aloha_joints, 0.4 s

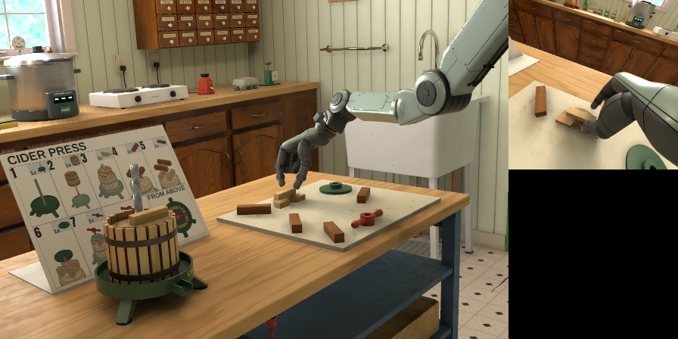R joints 80 36 51 33 -58 -21, 332 -658 67, 33 17 -93, 46 -89 0, 17, tips 19 32 149, 20 83 150, 8 52 89, -13 49 80. Torso joints 703. Base. Camera 967 839 482, -33 -92 -23, -94 34 -5
[1.398, 0.620, 0.894, 0.579, -1.017, -0.366, 0.15, 0.019, 0.032, 0.149, 0.020, 0.083, 0.150, 0.008, 0.052, 0.089, -0.013, 0.049, 0.080, 0.703, 0.000, 0.000, 0.000]

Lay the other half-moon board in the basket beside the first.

[1.397, 0.636, 0.809, 0.602, -0.960, -0.410, 0.04, 0.019, 0.041, 0.149, 0.021, 0.073, 0.150, 0.008, 0.052, 0.089, -0.013, 0.049, 0.079, 0.704, 0.000, 0.000, 0.000]
